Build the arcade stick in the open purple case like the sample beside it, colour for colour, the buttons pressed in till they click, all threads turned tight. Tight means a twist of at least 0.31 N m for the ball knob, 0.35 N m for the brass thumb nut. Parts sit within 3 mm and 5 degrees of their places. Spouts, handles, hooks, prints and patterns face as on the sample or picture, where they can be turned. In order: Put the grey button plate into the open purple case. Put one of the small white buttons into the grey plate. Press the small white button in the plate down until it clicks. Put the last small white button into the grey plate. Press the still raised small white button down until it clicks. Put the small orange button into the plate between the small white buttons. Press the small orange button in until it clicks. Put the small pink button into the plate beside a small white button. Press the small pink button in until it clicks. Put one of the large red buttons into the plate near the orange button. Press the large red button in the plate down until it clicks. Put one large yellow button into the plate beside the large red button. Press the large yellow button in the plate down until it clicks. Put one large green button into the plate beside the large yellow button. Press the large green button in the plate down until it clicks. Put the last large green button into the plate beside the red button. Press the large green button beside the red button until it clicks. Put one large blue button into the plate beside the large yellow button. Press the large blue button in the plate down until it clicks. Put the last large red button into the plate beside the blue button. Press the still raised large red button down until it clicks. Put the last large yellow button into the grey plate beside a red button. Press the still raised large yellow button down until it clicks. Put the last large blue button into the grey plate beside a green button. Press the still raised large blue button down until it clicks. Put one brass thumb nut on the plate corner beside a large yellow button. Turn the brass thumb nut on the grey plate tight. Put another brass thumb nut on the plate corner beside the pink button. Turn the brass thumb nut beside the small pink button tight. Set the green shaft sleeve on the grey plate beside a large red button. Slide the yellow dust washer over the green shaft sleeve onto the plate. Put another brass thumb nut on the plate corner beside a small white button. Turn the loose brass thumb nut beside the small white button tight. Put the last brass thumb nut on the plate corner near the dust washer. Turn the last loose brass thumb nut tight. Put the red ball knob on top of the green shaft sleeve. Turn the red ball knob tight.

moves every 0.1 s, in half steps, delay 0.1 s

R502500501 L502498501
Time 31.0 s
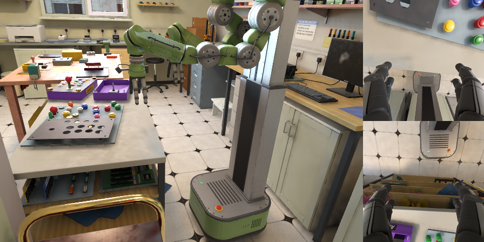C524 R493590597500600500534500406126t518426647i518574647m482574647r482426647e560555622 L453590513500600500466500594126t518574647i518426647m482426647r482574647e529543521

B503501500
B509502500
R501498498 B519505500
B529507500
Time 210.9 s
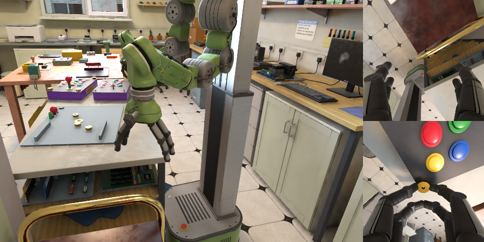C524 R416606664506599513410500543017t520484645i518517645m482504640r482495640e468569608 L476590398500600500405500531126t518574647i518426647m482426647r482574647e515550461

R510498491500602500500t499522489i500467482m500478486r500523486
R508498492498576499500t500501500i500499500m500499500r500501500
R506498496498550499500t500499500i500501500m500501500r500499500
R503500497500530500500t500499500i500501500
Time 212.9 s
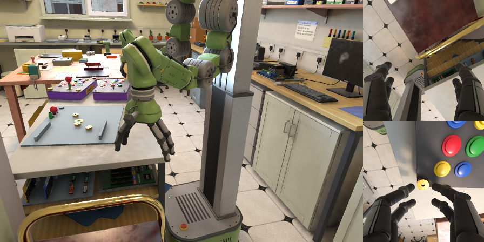C524 R413604664496599513406500466034t519475646i518525647m482525646r482475646e470567608 L476590399500600500405500531126t518574647i518426647m482426647r482574647e515550461

R490498487500376500500
R493498486500376500500
R496500485500374500500
R498498484499376502500
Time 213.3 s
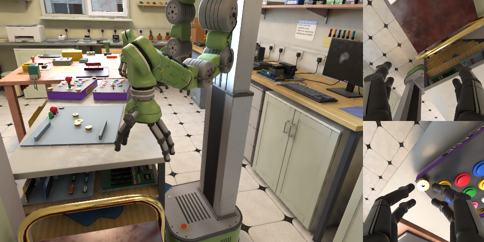C524 R410604662488599506457500410034t519475646i518525647m482525646r482475646e471565608 L476590399500600500405500531126t518574647i518426647m482426647r482574647e515550461

R503498484499376502500
R507498483500374500500
R511500485500374500500
R514498487500376500500
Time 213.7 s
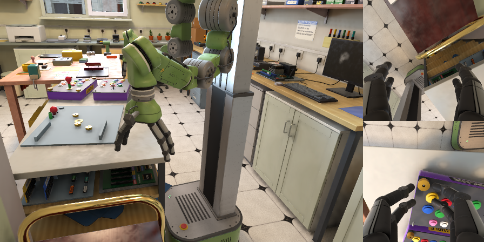C524 R410604658488599494543500410034t519475646i518525647m482525646r482475646e471561609 L476590399500600500405500531126t518574647i518426647m482426647r482574647e515550461

R517498490500376500500
R518498494500376500500
R517498496499374502500
R515500500499390502500
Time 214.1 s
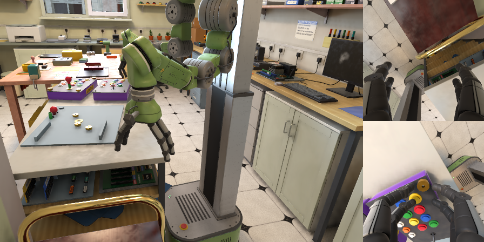C524 R413604656497599487597499476034t519475646i518525647m482525646r482475646e470554611 L476590399500600500405500531126t518574647i518426647m482426647r482574647e515550461

R513504501500420500500
R510508502500450500500t499505500i500494499m500495500r500505500
R506508502500474500500t499511500i500488499m500489500r500510500
R504506502500488500500t500511500i500489500m500489500r500511500
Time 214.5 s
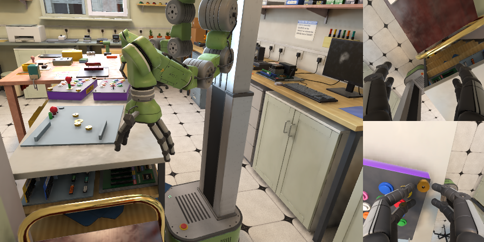C524 R416605656505599487594500535033t519476646i518524647m482524647r482476646e468549611 L476590399500600500405500531126t518574647i518426647m482426647r482574647e515550461

Rt500505499i500492498m500492498r500508498e502472496
Rt500521489i500469483m500471484r500528485
Rt500535477i500451463m500456466r500544467e503480497
Rt500540471i500447455m500456461r500543462e501488498
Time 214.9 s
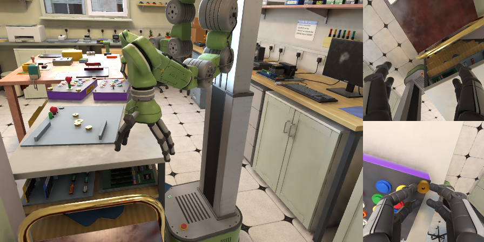C524 R416606656506599487591500541020t518482647i518518646m482509644r482490643e468547611 L476590398500600500405500531126t518574647i518426647m482426647r482574647e515550461

Rt500542470i500445452m500459463r500541464
Rt500542470
hold
Ri500444452
